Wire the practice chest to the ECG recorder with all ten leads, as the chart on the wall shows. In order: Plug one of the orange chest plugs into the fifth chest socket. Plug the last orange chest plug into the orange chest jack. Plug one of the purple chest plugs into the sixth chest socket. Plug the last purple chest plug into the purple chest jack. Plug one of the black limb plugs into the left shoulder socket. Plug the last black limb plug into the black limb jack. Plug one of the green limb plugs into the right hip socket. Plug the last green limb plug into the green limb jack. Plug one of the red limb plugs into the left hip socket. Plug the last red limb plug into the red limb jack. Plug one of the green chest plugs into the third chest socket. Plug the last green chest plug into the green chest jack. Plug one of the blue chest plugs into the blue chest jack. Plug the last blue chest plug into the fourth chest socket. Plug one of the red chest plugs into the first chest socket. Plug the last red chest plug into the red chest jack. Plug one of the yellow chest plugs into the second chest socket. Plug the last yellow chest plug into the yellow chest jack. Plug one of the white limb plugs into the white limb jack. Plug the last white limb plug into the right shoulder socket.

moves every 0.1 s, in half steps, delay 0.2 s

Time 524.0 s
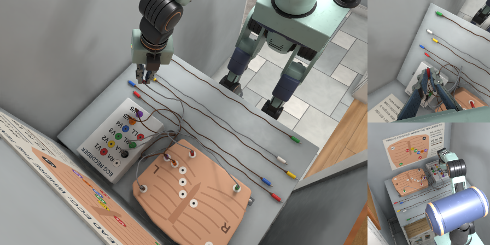C568 R460658350470595505595529511011e544550391

R491506437466520494500
R492514438468520493500
R489524441468522493500
R490540451468522493500
R491552458466520494500
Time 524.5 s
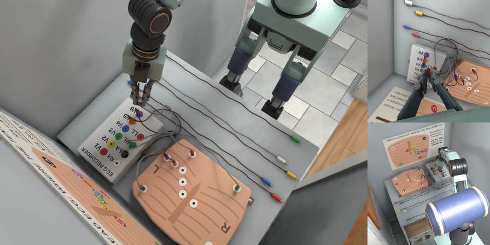C568 R458659333474595482596523484011e539553392

R489562472466520494500
R490564482468520493500
R492558488472518495500
R496550493476516497500
R499538496483512496500
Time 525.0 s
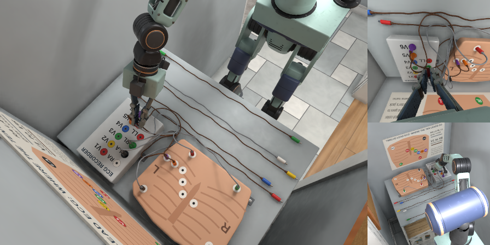C568 R455674322474588459591508460010e528560395

R497524497490506498500
R499512498494502500500
hold
hold
hold
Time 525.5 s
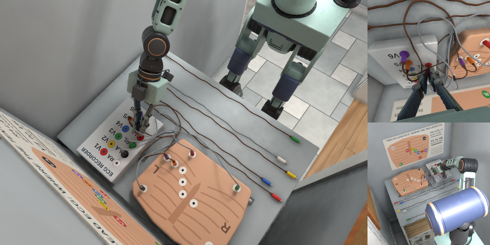C568 R454682321472582450587500451011e519565402

R500504500
R502508499
R502510499
R500512500
R500514500
